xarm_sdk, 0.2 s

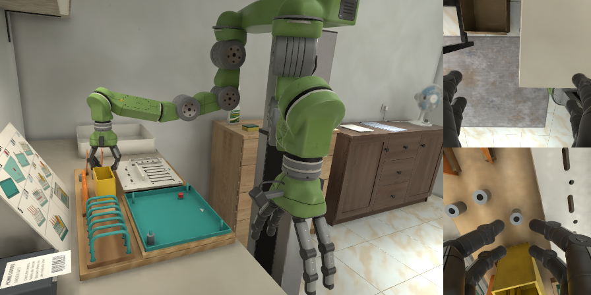R 555 -215 860, -1 -1 -100, -97 26 0, 28, tips 19 -22 147, 18 22 147, -18 22 146, -18 -22 146. L 339 560 963, 0 0 -100, 0 -100 0, 126, tips 18 74 147, 18 -74 147, -18 -74 147, -18 74 147. Base. Camera 653 882 1274, -45 -85 -28, -89 45 7
right.set_servo_cartesian([555.0, -215.2, 860.1, 179.7, -0.4, -105.1])
right.set_gripper_position(190)
right.move_thumb(18.5, -21.8, 147.0)
right.move_index(18.4, 22.4, 147.0)
right.move_middle(-18.4, 22.1, 146.4)
right.move_ring(-18.4, -21.8, 146.2)
left.set_servo_cartesian([339.3, 560.1, 963.4, 180.0, 0.1, 0.0])
left.set_gripper_position(850)
left.move_thumb(18.4, 74.0, 146.6)
left.move_index(18.4, -74.1, 146.5)
left.move_middle(-18.4, -74.1, 146.5)
left.move_ring(-18.4, 74.1, 146.5)
base.move(0.0, 0.0, 0.0)

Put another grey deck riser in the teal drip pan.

right.set_servo_cartesian([554.7, -214.6, 854.5, 179.9, 0.0, -105.1])
right.set_gripper_position(191)
right.move_thumb(18.5, -21.9, 147.0)
right.move_index(18.4, 22.8, 146.9)
right.move_middle(-18.4, 22.1, 146.3)
left.set_servo_cartesian([339.2, 560.2, 963.3, 180.0, 0.0, 0.0])
